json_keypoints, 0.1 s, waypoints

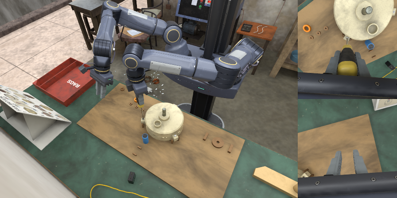R 570 -289 1045, 34 -6 -94, -17 -99 0, 24. L 515 -97 1067, 0 0 -100, 58 81 0, 29. Base. Camera 917 270 1673, -52 -41 -75, -56 83 -7
{"right": {"points": [528.6, -282.1, 1158.0, 573.5, -267.7, 1045.5, 566.0, -310.9, 1045.5]}, "left": {"points": [514.8, -97.3, 1187.4, 529.3, -77.1, 1067.5, 501.0, -116.9, 1067.3]}, "base": [0.0, 0.0, 0.000]}

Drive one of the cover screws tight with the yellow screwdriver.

{"right": {"points": [528.8, -282.2, 1158.3, 573.2, -267.0, 1045.7, 565.4, -311.1, 1045.5]}, "left": {"points": [515.9, -97.2, 1198.6, 520.8, -87.9, 1078.6, 511.0, -105.5, 1078.6]}, "base": [0.1, 0.0, 0.000]}
